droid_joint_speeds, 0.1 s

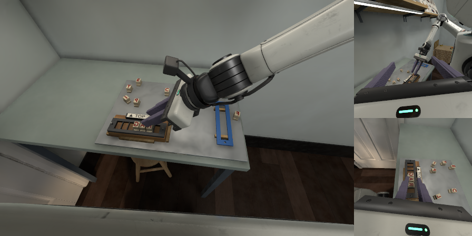R joints 128 12 -135 119 -122 3 59, 393 100 101, 15 69 -71, 98 -22 0, 28. L joints -13 46 81 133 -42 89 -13, 253 290 347, 55 -82 -18, -82 -57 6, 128. Torso joints 283. Base. Camera 144 4 443, 59 3 -80, 5 -100 0

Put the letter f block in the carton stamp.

[0.12, 0.07, 0.26, 0.26, 0.00, 0.80, 0.65, 0.78, -0.01, -0.05, -0.01, 0.02, -0.01, 0.02, -0.03, 0.00, 0.014, 0.000, 0.000, 0.00]
